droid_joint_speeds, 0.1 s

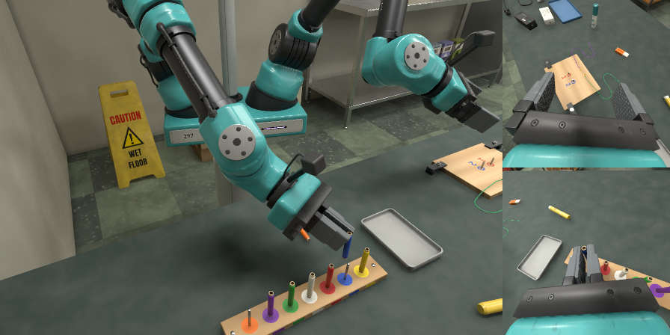R joints -12 57 74 94 20 53, 799 70 101, 64 66 -39, 72 -69 1, 7. L joints 3 27 122 -100 74 -45, 599 428 189, 23 85 -48, 93 -34 -14, 94. Camera 1130 -121 485, -80 14 -58, 17 98 -1

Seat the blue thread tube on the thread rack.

[0.00, 0.04, -0.05, -0.02, 0.00, 0.02, 1.00, 0.00, 0.00, 0.00, 0.00, 0.00, 0.00, 0.00]
